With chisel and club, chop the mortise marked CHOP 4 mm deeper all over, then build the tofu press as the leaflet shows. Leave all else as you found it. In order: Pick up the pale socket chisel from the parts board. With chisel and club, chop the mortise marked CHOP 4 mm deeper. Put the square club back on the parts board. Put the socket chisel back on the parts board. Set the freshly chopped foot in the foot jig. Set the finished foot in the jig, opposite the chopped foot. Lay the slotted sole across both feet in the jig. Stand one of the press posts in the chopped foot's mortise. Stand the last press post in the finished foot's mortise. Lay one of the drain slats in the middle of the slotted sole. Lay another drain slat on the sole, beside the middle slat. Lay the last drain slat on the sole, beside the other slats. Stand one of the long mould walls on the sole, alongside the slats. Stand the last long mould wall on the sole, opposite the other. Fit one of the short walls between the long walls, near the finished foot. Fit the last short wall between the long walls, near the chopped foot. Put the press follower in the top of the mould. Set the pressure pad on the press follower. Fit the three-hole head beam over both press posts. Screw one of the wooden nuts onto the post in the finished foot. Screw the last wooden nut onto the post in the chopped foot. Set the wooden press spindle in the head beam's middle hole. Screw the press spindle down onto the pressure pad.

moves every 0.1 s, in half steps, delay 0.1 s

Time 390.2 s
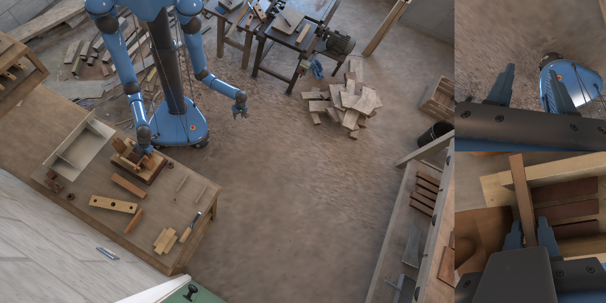C566 R395880395483594470413500550023e378831488 L542900485500600499404500472045e478847534

R500468502
R500446500498500502500
R500426498494500504500
R500416496492500504500
R498414498492500504500
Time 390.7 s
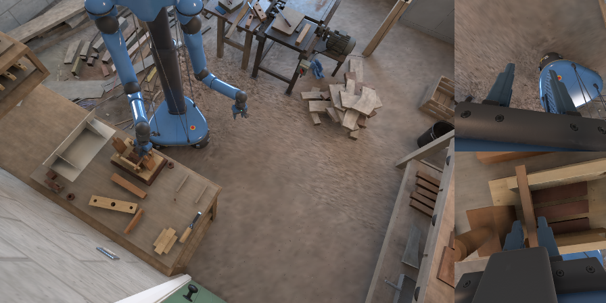C566 R395867395481592467413500549023e379831488 L542900485500600499404500472045e478847534

R498432498494500504500
R500468500
hold
hold
hold
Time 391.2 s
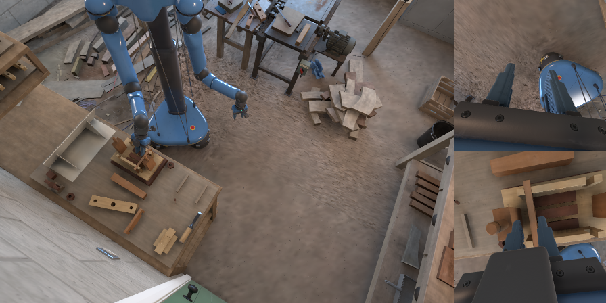C566 R395855395479591463413500549023e380830487 L542900485500600499404500472045e478847534

R498500500
hold
R498500500
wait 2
R468502478498498500516
R436502456494494498500
R422502449492490498500
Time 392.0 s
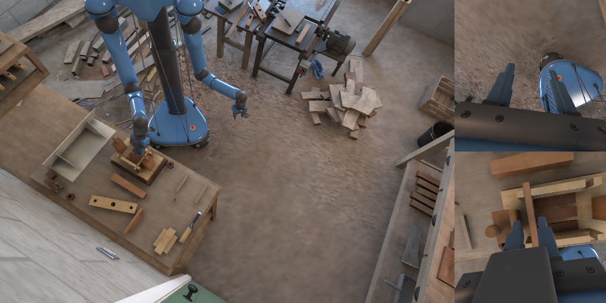C566 R392856393479591463413500549023e378830486 L542900485500600499404500472045e478847534

R422502451490490498500
R420500455490492498500
R420498459490494500500
R420496463490494502500
R416496467490494502500
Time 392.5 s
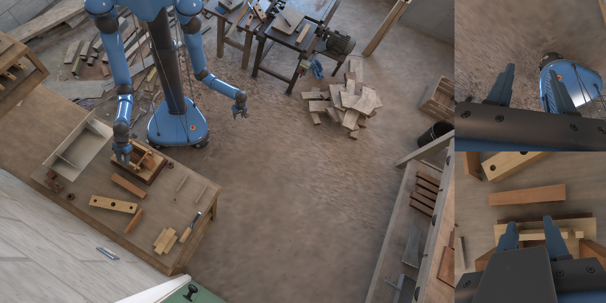C566 R368856379484587453409506541039e366829482 L541899485500600499404500472045e478847534

R414496469488496502500
R420496473488496502500
R450496484
hold
hold
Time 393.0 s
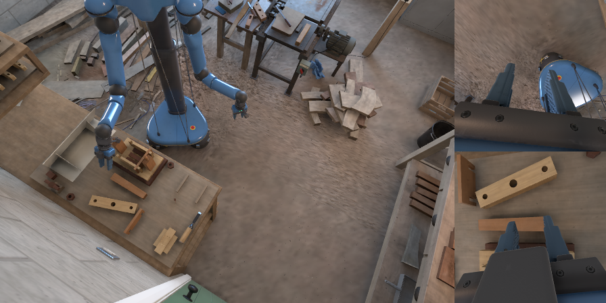C566 R350856373485583446408508537039e360829481 L541899485500600499404500472045e478847534

R502500502
hold
hold
B501501500
B503503499
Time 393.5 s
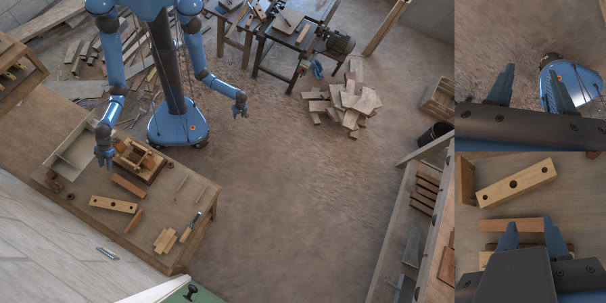C566 R350855373485583446408507537039e360829481 L542899485500600499404500472045e478847534

B506507497
B509512496
B512516495
B516519493
B519523492
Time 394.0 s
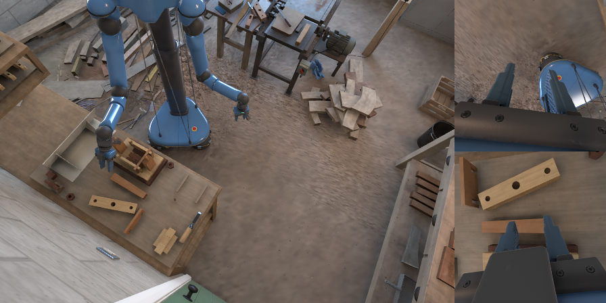C566 R352855370484583446408508538039e364829478 L545899480500600499404500473045e483847529

B522527491
B524529490
B526532488
B528535488
B531538487
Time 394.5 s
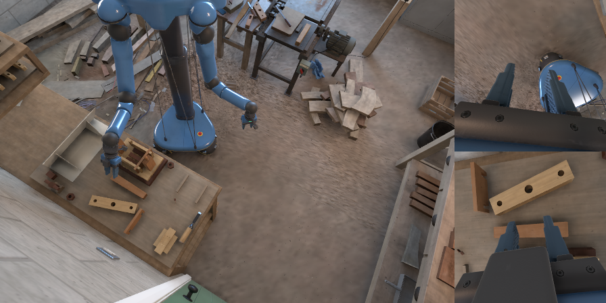C566 R362856359482583447410507542039e379829466 L559899461500600499403500477045e501847511

B533540486
B535541485
B536543485
B537544485
B537545484
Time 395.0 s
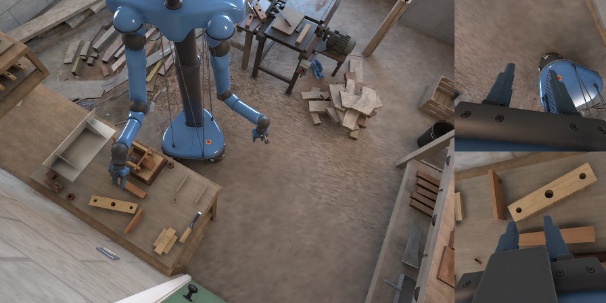C566 R373855346479583448412507547039e394829453 L575899437500600499402500482045e517847493

B538546484
B538546484
B538546484
B538546484
B537545484
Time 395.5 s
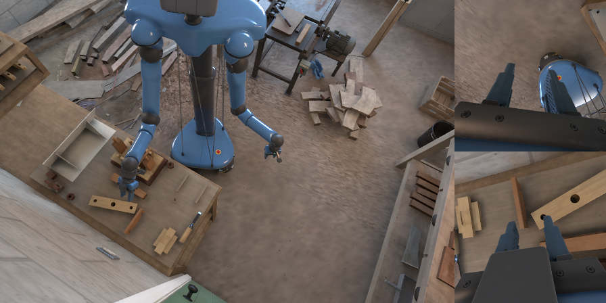C566 R386855329476583449415507552039e413829434 L593900408500600499401500488045e539847466

B536543485
B535542485
B534541486
B532539486
B529536487
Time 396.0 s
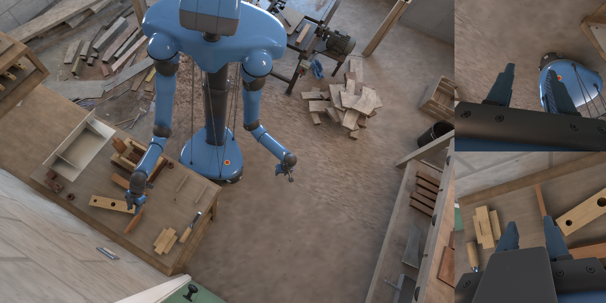C566 R398856310473583451418507557039e433829412 L610900376500600499400500494045e560847435

B527533488
B525530490
B523527491
B519524492
B517521493
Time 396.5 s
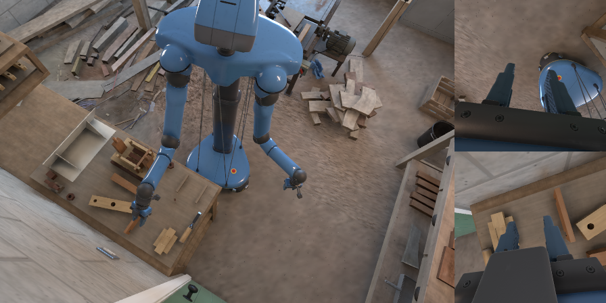C566 R404856298471583452421507560039e442829400 L619900356500600499400500498045e570847420

B514517494
B511513495
B507509497
B504505498
hold
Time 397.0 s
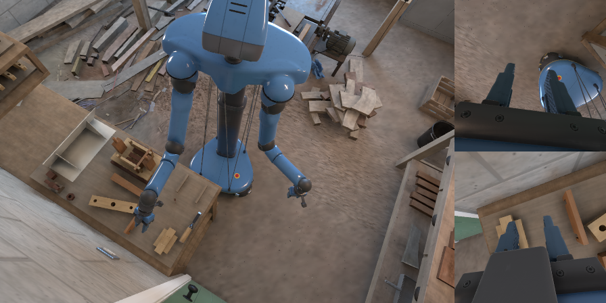C566 R408856291470583453422507562039e448829393 L623900344500600499400500500045e576847409

hold
hold
hold
hold
R480528516502496502500
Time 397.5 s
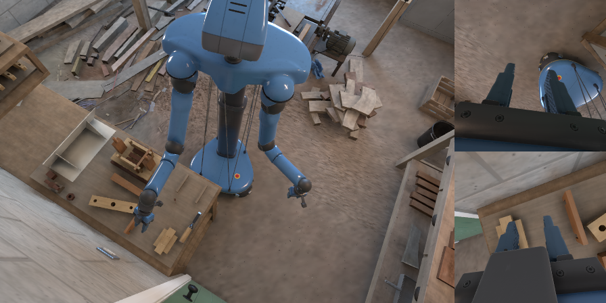C566 R407855292470583453422507562039e448829393 L623899345500600499400500500045e576847409

R458558534502490504500
R448570546502488504500
R452566548502490506500
R456564548502490506500
R460562548500490504500
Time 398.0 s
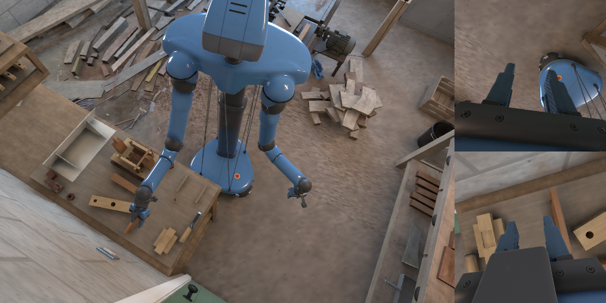C566 R397871301471583452417503555039e445835403 L623899345500600499400500500045e576847409

R464556548500492504500
R470550544500494506500
R482530528500496504500
R494510510
hold
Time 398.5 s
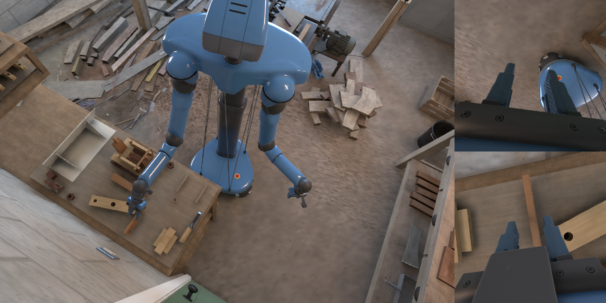C566 R389883312471582450413500550039e444838411 L623899344500600499400500500045e576847409

hold
hold
hold
hold
hold
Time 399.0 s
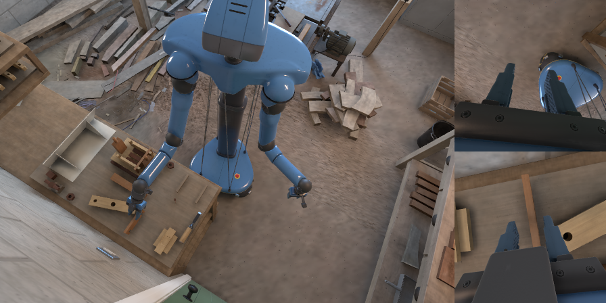C566 R389883311471582450413500550039e444838411 L623900344500600499400500500045e576847409

hold
R494520488
R486540476
R488544480
R492540490500498500500
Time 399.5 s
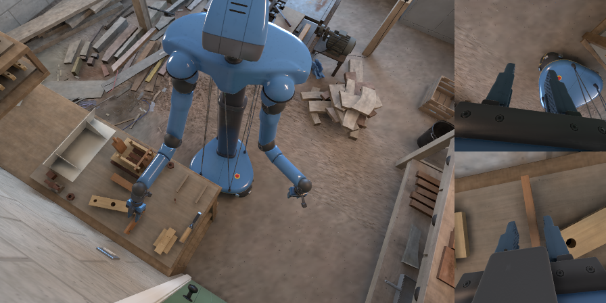C566 R387890308471582450413500550039e442836407 L623900344500600499400500500045e576847409

R496538498
R498532500
R502532502
R502530502
R500518500
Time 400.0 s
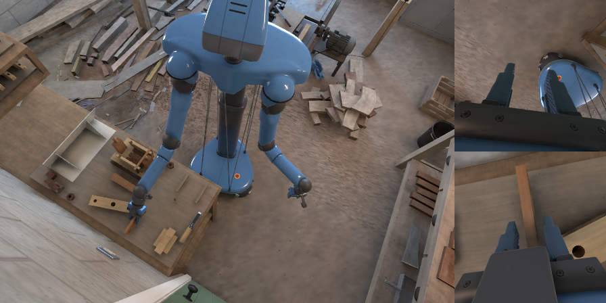C566 R387899308471582450413500549039e441835405 L623899344500600499400500500045e576847409

R500506500
hold
R500500500500500500460
R500498500
hold
